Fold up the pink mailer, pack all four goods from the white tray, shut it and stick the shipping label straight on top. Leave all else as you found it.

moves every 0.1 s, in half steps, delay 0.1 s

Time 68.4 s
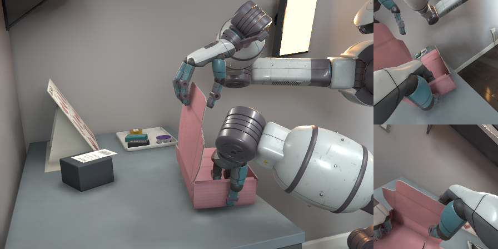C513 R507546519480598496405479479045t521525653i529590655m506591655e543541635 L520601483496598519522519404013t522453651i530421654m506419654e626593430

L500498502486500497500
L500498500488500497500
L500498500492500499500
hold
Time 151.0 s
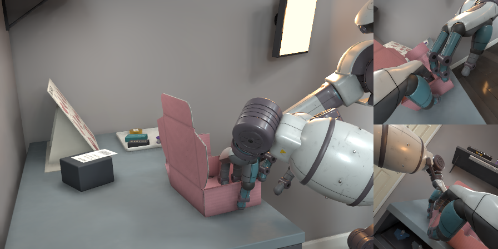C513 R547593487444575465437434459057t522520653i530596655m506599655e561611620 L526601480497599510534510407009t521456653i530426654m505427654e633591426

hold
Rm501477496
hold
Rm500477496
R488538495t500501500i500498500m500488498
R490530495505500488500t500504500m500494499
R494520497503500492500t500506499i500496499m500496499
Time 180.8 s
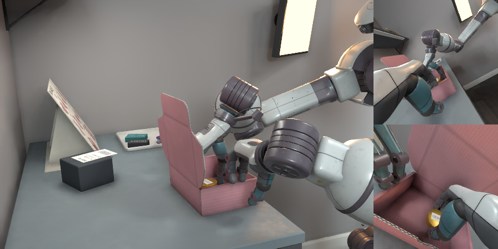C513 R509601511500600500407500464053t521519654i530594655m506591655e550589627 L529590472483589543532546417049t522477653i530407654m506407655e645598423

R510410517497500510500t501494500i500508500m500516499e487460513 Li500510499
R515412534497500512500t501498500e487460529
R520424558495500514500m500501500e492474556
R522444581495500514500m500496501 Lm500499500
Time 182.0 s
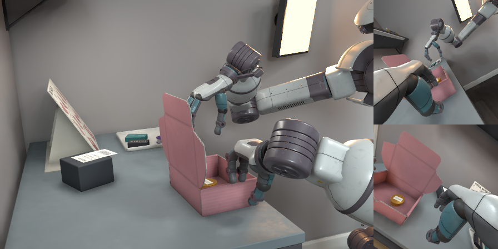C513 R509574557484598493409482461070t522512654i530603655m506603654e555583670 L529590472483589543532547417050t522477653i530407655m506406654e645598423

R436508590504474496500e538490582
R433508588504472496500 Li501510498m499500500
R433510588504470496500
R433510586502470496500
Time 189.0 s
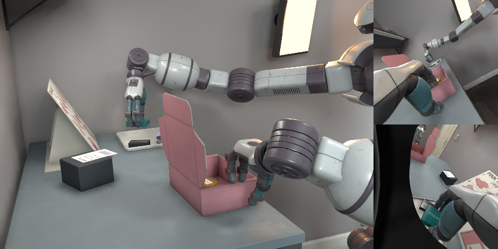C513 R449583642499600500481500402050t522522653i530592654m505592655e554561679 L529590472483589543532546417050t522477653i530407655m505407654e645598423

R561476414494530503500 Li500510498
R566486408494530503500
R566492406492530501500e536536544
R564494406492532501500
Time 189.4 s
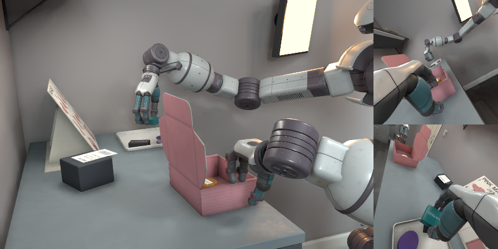C513 R463578623495600498460496408050t522522653i530592654m505592655e562572691 L529590472483589543532546417049t522477653i530407654m506407654e645598423

R564496404494532503500
R566496404494530503500
R566494406494530501500
R566494406494530501500 Lm499500501
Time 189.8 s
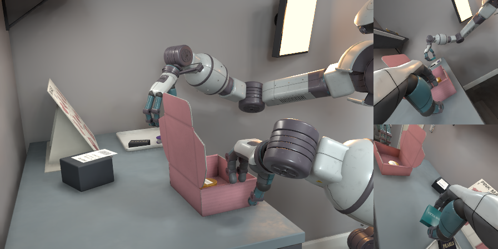C513 R477577603492600495440492420050t522522653i530592654m505592655e567577696 L529590472483589543532546417049t522477653i530407654m506407654e645598423

R564496404494530503500e493508485
R564496406494530503500e486506476
R564494406494530501500e480506464 Li500509499m500499501
R566496406496530502500
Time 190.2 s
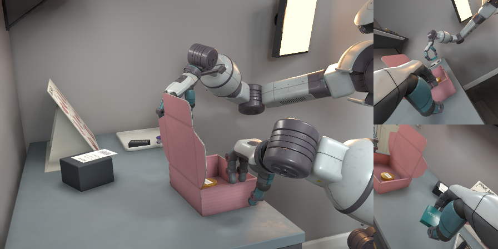C513 R491576584489599493424487437050t522522653i530592654m505592655e566579693 L529590472483589543532546417049t522477653i530408654m506408654e645598423

R564496404496530502500
R564496404496530502500
R556496401498526502500
R549496396498520502500e458494403 Lm500498500
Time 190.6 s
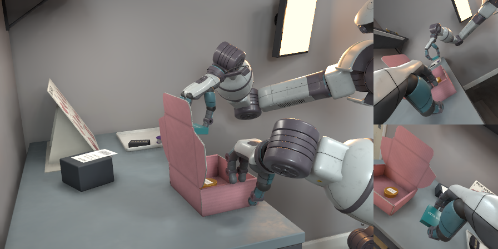C513 R505574564485599493412484456050t522522653i530592654m505592655e559582680 L529590472483589543532546417049t522477653i530407654m506407655e645597423

R535500391500512500500e460492397
R522500388500506500500e465492394
R514504387e471492392
R512504387e477490395 Li501509499m500499501
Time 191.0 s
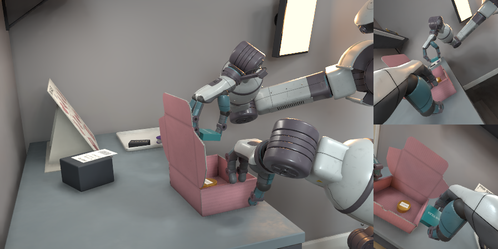C513 R512574541484599493408483464050t522522653i530592654m505592655e551581659 L529590472483589543532546417050t522477653i530407654m506407654e645598423

R512510387502500498500e483492394
R509520388503500494500e489494394
R505530388503500492500e494496397
R503534390503498490500e493474411
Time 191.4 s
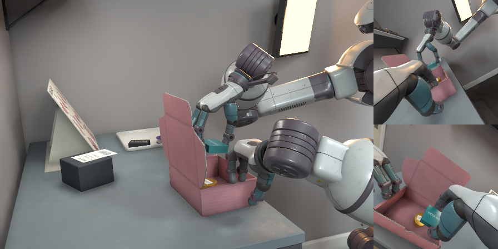C513 R515577517488599495408487464050t522522653i530592654m505592655e547579635 L529590472483589543532546417050t522477653i530407655m506407655e645598423

R503538394503498490500e496468419
R502546402503500490500e502482418
R497566429503500490500e510514439
R490586465503500490500e513536473 Li500510499
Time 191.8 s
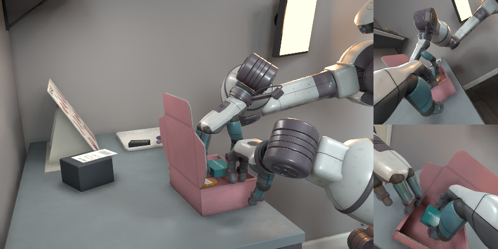C513 R516586495495600499407495463050t522522653i530592654m505592655e546574616 L529590472483589543532546417050t522477653i530407655m506407655e645598423

R487584493501500492500e510540499
R492566501e507534509
R494540501
hold
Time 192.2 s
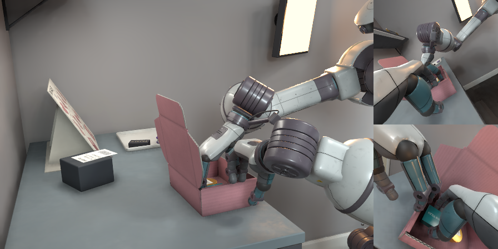C513 R516601493499600500407499463050t522521653i530592654m505591655e548581613 L529590472483589543532546417049t522477653i530407655m506407655e645598423

hold
R496504500t500511499
R496502500t500505500i500497500m500498500
Rt500499500i500501500m500501500
R496494500
R498464502500500500500i500501500
R501430506498500504500t500500499i500501500m500502500 Lm500499500
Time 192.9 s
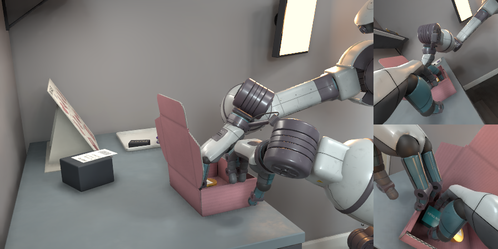C513 R515600493499600500407499463053t522519653i530593655m505591655e549582613 L529590472483589543532546417050t522477653i530407655m506407655e645598423

R504412524497500508500t500499500i500502500m500503500e486458519
R503418549497500510500t500495500i500506500m500508500e486462543
R496438576497500510500t500493501i500509500m500510500e489480571
R492460596497500510500t500495500e493494592
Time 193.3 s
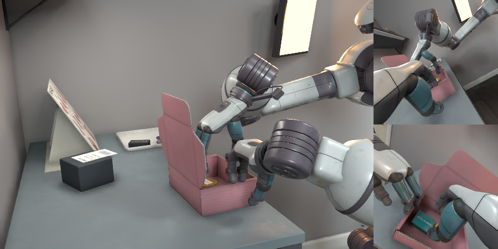C513 R516582500492600497407492463060t522517653i530597655m505597655e546574617 L529590472483589543532547417050t522477653i530407655m506407655e645598423

R491472606497500510500t500498500e498502602
R491474606497500508500e503502605
R489478607497500506500e509502605
R487486609498500504500e515504606
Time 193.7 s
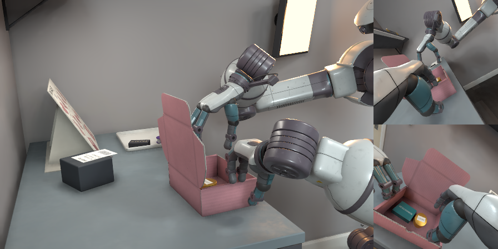C513 R515576519486599494408485464069t522513653i530602655m505603655e546574638 L529590472483589543532546417050t522477653i530407655m506407654e645598423

R485496609e519506605
R483500609e524506601
R479504608502504498500e528504597
R475504608502508498500e531502592
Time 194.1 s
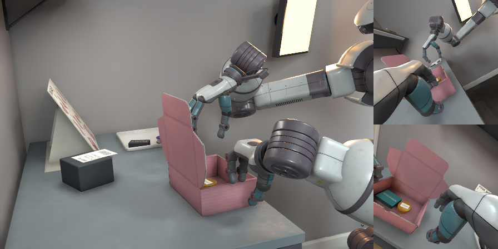C513 R512574546483598493408482464069t522513653i530602655m505603655e550575661 L529590472483589543532547417050t522477653i530407655m506407654e645598423

R467506605500516496500e530500579
R460508600501524494500e527498567
R454508598501530492500e525494555
R450510597501534492500e521494546
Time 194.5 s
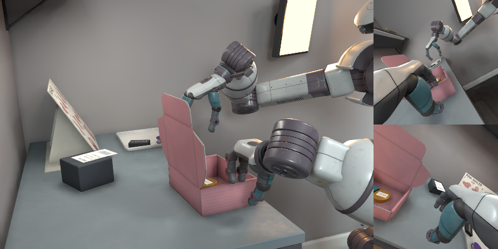C513 R505575568485599495404484477069t522513653i530602655m505603655e556576678 L529590472483589543532546417050t522477653i530407655m506407654e645598423

R450512597501534494500e520494540 Li501511498
R448512597501534494500e520496538
R448510597501536494500e519494534
R450510595501536494500e517492532
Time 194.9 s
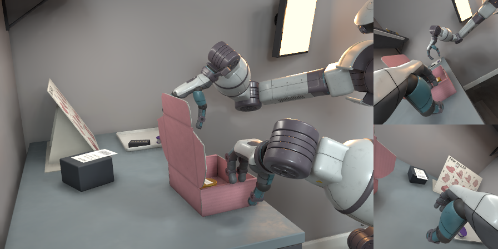C513 R494577590490599497401490502069t522513653i530602655m505603655e561575688 L529590472483589543532546417049t522477653i530407654m506407654e645598423

R450510597501534494500e515490528
R450510597501534494500e515492526
R450512597501534494500e514492524
R450516595501534494500e510494517
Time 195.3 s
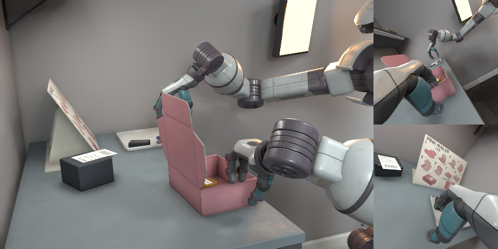C513 R484579611494600499404495528069t522513653i530602655m505603655e565573695 L529590472483589543532546417049t522477653i530407654m506407654e645598423

R450526595501534494500e511500515
R453534590503530494500e512500517
R458542578502524496500
R467540563500520498500 Li500510499
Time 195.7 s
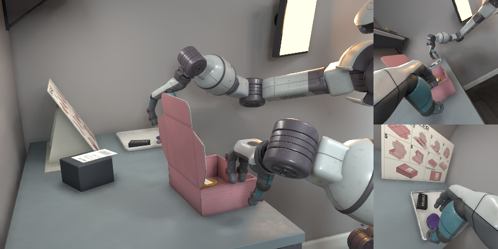C513 R474584631499600500413499549069t522513653i530602655m505603655e568573699 L529590472483589543532546417049t522477653i530407654m506407654e645598423

R480526534500512498500
R491510509502504500500
hold
Lm500499501
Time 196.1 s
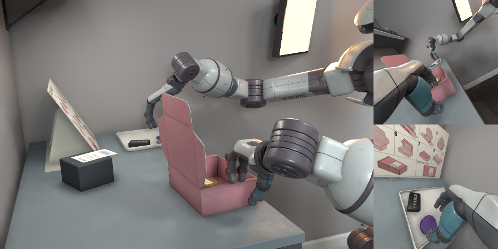C513 R471589638500600500417500556069t522513653i530603655m505603655e569574700 L529590472483589543532546417050t522477653i530407655m506407654e645598423

hold
R498504498t500499500i500501500m501501500
R502518496500508500500t500496500i500504500m501504500
R504534496500514500500
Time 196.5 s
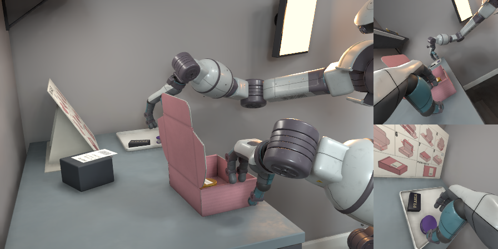C513 R471589638500600500417500556070t522513653i530603655m506603655e569574700 L529590472483589543532546417050t522477653i530407655m506407654e645598423

R504544496500512500500
R502544498500508500500
R500540498
R498532498
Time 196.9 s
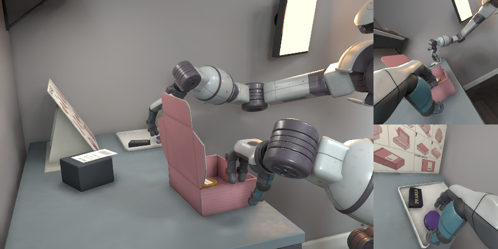C513 R472597637499600500422500563076t522510653i530606655m506607655e570578700 L529590472483589543532546417050t522477653i530407655m506407655e645598423

R498520500
hold
hold
hold
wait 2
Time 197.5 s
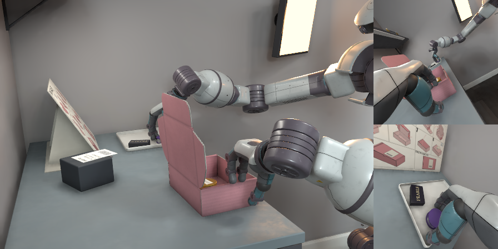C513 R472601637500600500422500563076t522510653i530606655m506607655e570580700 L529590472483589543532546417050t522477653i530407655m506407655e645598423

hold
R498502500
Lm500498500
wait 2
Rt500505500i500496500m500496500
Rt500506500i500495500m500495500 Lm500499501
Rt500506500m500495500
Rt500505500i500495500m500495500
Rt500504500i500495500m500495500 Li501511499
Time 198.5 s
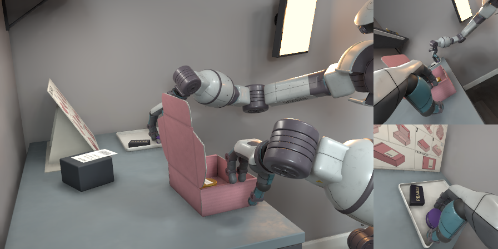C513 R472601637500600500422500563066t522515653i530602655m506602655e570580700 L529590472483589543532546417050t522477653i530407655m506407654e645598423

Rt500504500i500495500m500495500
Rt500504500i500495500m500494500
Ri500495500m499494500
Rt500503500i500495500m499494500
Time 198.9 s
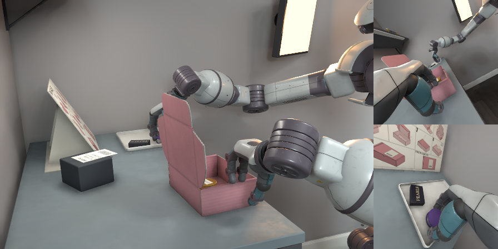C513 R472601637500600500422500563057t522519653i530596655m506596655e571580700 L529590472483589543532546417050t522477653i530407655m506407655e645598423

Rt499504500i500495500m500494500
Ri500495500m500494500
Rt500499500i500495500m500494500 Li500511498
Rt500502500i500499500m500499500
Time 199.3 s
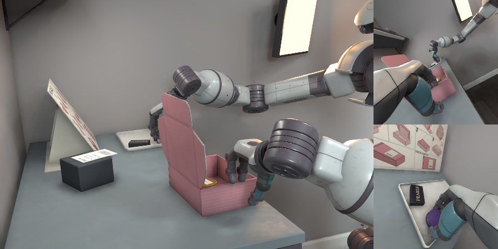C513 R472601637500600500422500563047t521522653i530590655m506589655e571580700 L529590472483589543532546417050t522477653i530407655m506407655e645598423

Rt501507499i500497499m500499499
Rt501513499i500496499m500499499
Rt501513498i499494498m500497498
R498490498t500512499i499492499m500495499e496488500
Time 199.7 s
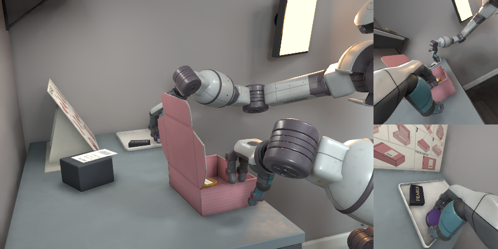C513 R472601637500600500422500563045t522524653i530590654m506588655e571580700 L529590472483589543532546417049t522477653i530407655m506407655e645598423

R498468498m500494499e492482497
R498448500t500511498i500491499e488474495
R498438500
R498446498
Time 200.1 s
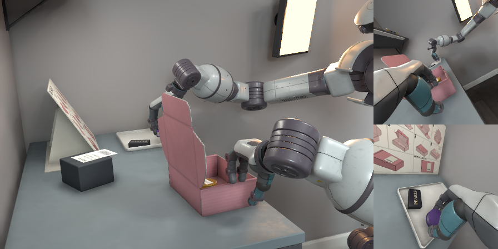C513 R472593637500600500422500563043t522524653i530589655m505587655e569577700 L529590472483589543532546417049t522477653i530407655m506407655e645598423

R498474498
hold
hold
hold
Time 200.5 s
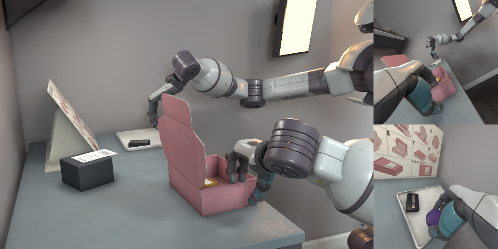C513 R472587637500600500422500563043t522524653i530589655m505587655e568574699 L529590472483589543532546417049t522477653i530407655m506407654e645598423

R511484469502490500500
R526468440502480502500
R537462417502474504500e489490489
R539468410500468504500e488494485 Lm500498500
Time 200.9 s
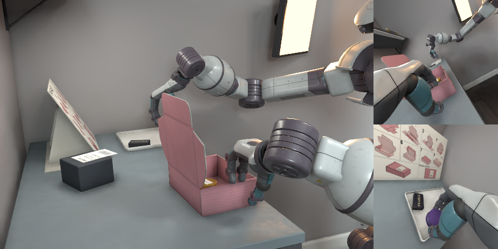C513 R476583629498600500416498555043t522524653i530589655m505587655e567573697 L529590472483589543532546417049t522477653i530407655m506407654e645598423

R542478404500464504500e488500483
R542486402499464506500e490504483
R544492402499464506500e488506479
R544494400499462506500e486506476 Li500510499
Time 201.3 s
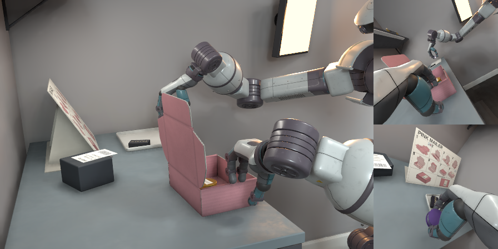C513 R485578609493600500405493532043t522524653i530589655m505587655e564573694 L529590472483589543532546417049t522477653i530407654m506407654e645598423

R544496402500462504500e486506476
R542494402500462504500e485506472
R542494402499462506500e485508470
R544496402501462506500e483508466
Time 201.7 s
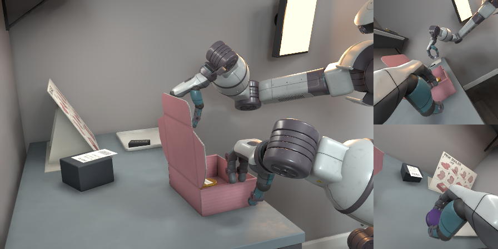C513 R495576588489599498401489504043t522524653i530589655m505587655e561574688 L529590472483589543532546417050t522477653i530407655m506406654e645598423

R544496402499462506500e482506462 Lm500499501
R542496402500462504500e480504458
R540496402500466504500e479506452
R536494399500470504500e476504441
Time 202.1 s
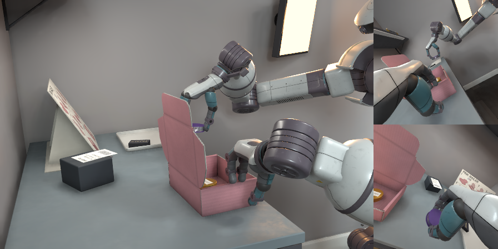C513 R505575567485599496404485476043t522524653i530589655m505587655e557575680 L529590472483589543532546417050t522477653i530407655m506406654e645598423

R529498396500478504500e473502431
R521500394500488502500e470500419
R517502393498494500500e471498409
R513504393e476498405
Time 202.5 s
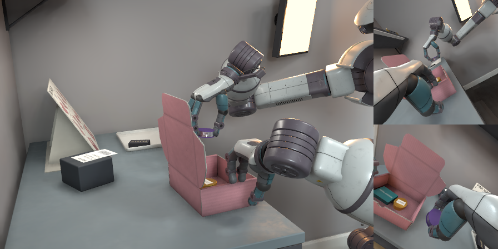C513 R511574545484598494409483463043t522524653i530589655m505587655e551575665 L529590472483589543532546417050t522477653i530407655m506406654e645598423

R505512394500500496500e478494399
R497522395503500494500e484496400
R486540402505500488500e490504404
R477554413506500484500e495508413 Li501511498
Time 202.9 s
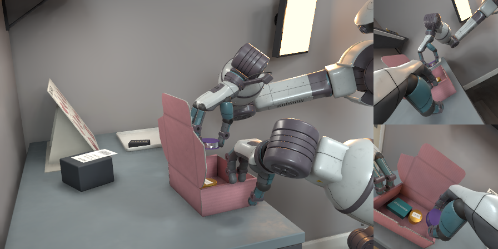C513 R512577523487599495408487463043t522524653i530589655m505587655e546574644 L529590472483589543532546417050t522477653i530407655m506406655e645598423

R472572437506500483500e500516438
R476578461505500486500 Lm499500500
R484568484503500492500 Lm499499501
R492552497500500496500t499511498m501495498 Lm499499501
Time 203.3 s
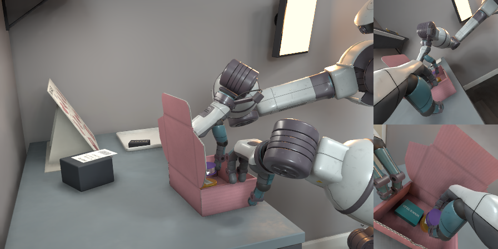C513 R508591511499600501407499462043t522524653i530589655m505587655e546577629 L529590472483589543532546417049t522477653i530407654m506407654e645598423

R496528502 Li500511499
hold
Lm500498501
hold
Rt500509499i500495499m500497499
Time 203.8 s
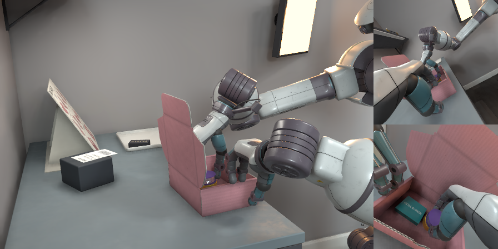C513 R508596511500600500407500462043t520524653i530588654m506587654e547581629 L529590472483589543532546417049t522477653i530407655m505407655e645598423

R498502498t500503500i500498500m500499500
R498500498t500499500i500501500m500501500
hold
R496500500i500501500m500501500 Lm501498500
Rt500499500i500501500m500501500
R498494500t500497500i500503500m500504500
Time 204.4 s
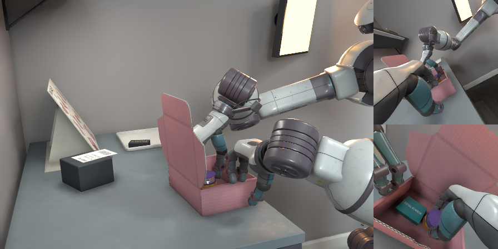C513 R508596511500600500407500462047t520522653i530590655m506588655e547581629 L529590472483589543532546417049t522477653i530407655m505407655e645598423

R502466502498500504500t500493500i500509500m500510500
R509436509495500510500t501490500i500511500m500515499
R517424534495500514500t501491500i500511500m500516499e492468535
R522430561494500516500t501495500m500508500e495472564
